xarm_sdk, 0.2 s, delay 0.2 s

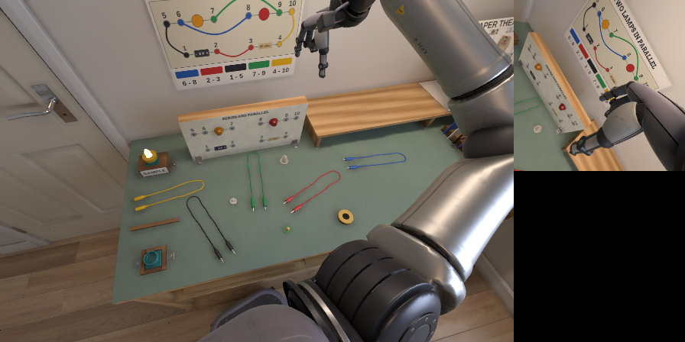R 466 -355 423, 0 0 -100, 100 0 0, 53, tips 13 -6 104, 13 84 105, 5 36 63, -9 33 55. Base. Head -28 56. Camera 113 -37 686, 49 -26 -83, -47 -88 0
arm.set_servo_cartesian([466.2, -354.7, 422.9, -180.0, -0.2, 89.9])
arm.set_gripper_position(563)
arm.move_thumb(12.7, -5.9, 104.2)
arm.move_index(12.8, 83.7, 104.9)
arm.move_middle(4.8, 36.3, 63.1)
arm.move_ring(-8.5, 33.4, 55.4)
base.move(0.0, 0.0, 0.0)
head.move(-28.3, 55.9)

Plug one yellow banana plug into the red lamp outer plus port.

arm.set_servo_cartesian([479.4, -291.2, 375.9, -180.0, -4.1, 87.5])
arm.set_gripper_position(265)
arm.move_thumb(13.4, 14.3, 90.6)
arm.move_index(13.4, 63.8, 91.7)
arm.move_middle(4.7, 36.3, 63.0)
arm.move_ring(-8.5, 33.5, 55.3)
base.move(0.1, 0.1, 0.0)
